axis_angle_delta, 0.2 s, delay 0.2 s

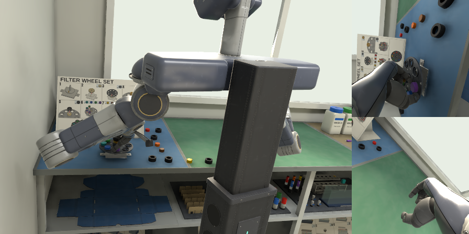R 373 -418 217, 0 0 -100, 100 0 0, 25, tips 15 19 124, 15 75 125, 6 44 74, -10 40 66, -21 39 59. L 449 172 61, 39 42 -82, -73 69 1, 16, tips 15 -24 124, 15 -66 125, 6 -45 63, -10 -43 56, -22 -42 51. Base. Camera -666 556 613, 82 -48 -32, -47 -88 11

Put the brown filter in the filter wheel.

right position: 0.0 0.0 0.0; gripper: 2.5; thumb: 0.0 0.0 0.0; index: 0.0 0.0 0.0; middle: 0.0 0.0 0.0; ring: 0.0 0.0 0.0; little: 0.0 0.0 0.0
left position: 0.5 -3.6 2.0; rotation: -0.68 0.65 -0.34 10.1; gripper: 2.6; thumb: 0.0 0.6 0.0; index: 0.0 -0.9 0.0; middle: 0.0 0.1 1.0; ring: 0.0 0.3 0.6; little: 0.0 0.2 0.5
base: 0.0 0.0 0.0
